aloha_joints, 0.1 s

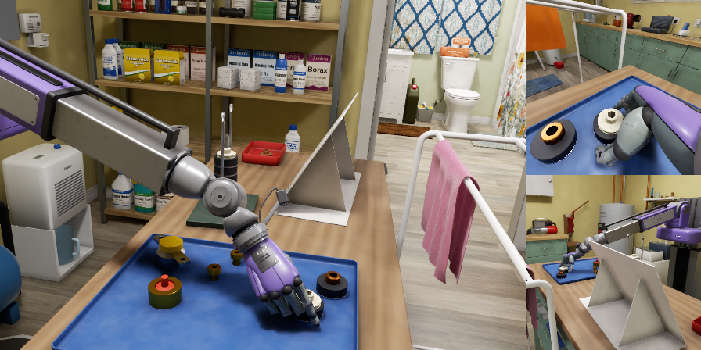R joints 10 72 227 -28 -28 83, 871 -156 22, 47 25 -85, 46 -89 0, 44, tips 15 4 122, 15 91 122, 6 37 87, -8 32 78, -18 32 70. Torso joints 705. Base. Camera 908 -838 503, -17 92 -34, 98 19 5
[0.168, 1.253, 0.227, -0.485, -0.497, 1.453, 0.48, 0.015, 0.004, 0.122, 0.015, 0.091, 0.122, 0.006, 0.037, 0.087, -0.008, 0.032, 0.078, -0.018, 0.032, 0.070, 0.705, 0.000, 0.000, 0.000]

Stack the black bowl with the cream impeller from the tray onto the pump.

[0.168, 1.254, 0.227, -0.485, -0.498, 1.453, 0.37, 0.015, 0.012, 0.122, 0.015, 0.082, 0.123, 0.006, 0.036, 0.086, -0.008, 0.032, 0.078, -0.018, 0.033, 0.070, 0.705, 0.000, 0.000, 0.000]
